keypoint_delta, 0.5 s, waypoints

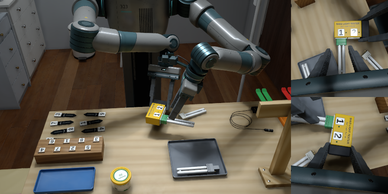R 38 759 945, -15 86 -49, -96 0 30, 60. L 86 705 845, -36 93 6, 18 0 98, 53. Camera 837, -2 60 80, 100 3 0

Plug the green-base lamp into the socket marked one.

R498557530485500502506500499 L508501514495499495504500494
